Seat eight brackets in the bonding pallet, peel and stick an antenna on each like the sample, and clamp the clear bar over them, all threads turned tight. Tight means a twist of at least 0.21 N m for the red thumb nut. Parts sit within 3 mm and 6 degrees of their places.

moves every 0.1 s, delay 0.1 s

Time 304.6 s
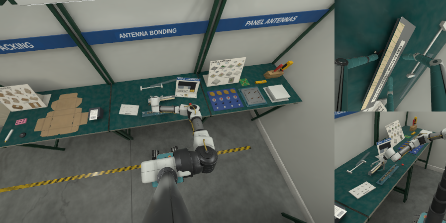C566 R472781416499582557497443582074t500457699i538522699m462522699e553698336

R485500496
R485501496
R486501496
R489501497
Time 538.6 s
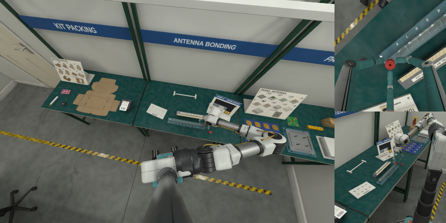C565 R594773336500600500474500596034t500476699i521512699m480511699e642654272

R499499499500425500500
R499498499500424499500
R499498499500424499500
R499498499500424499500
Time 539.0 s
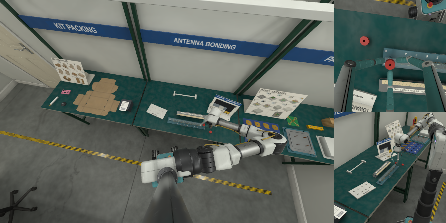C565 R594773336500600500412500547034t500476699i521512699m480511699e642654272

R499499499500424500500
R499499499500424500500
R499499499500424500500
R499499499500424500500
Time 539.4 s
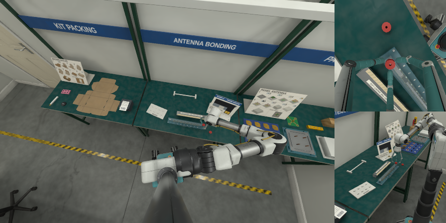C565 R594773336500600500405500468034t500476699i521512699m480511699e642654272

R499499499500424500500
R499499499500425499500
R499499499500425499500
R499498499500424499500
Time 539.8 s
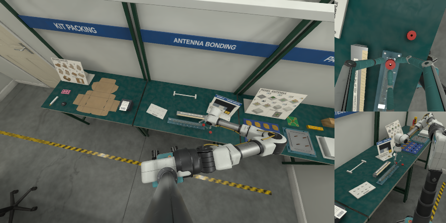C565 R594773336500600500458500409034t500476699i521512699m480511699e642654272

R499498499500424500500
R499499499500428500500
R499500498500447500500t500504499i494497498m505497498
R500500498500469500500t500501500i499500500m500500501
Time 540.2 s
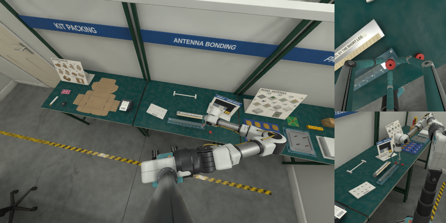C565 R594773336500600500536500407034t500476699i521512699m480511699e642654272

R499500499t500503499i496498499m504498499
Rt500498501i502502501m498502501
Ri502501501
Rt500500501i500500501m501500501
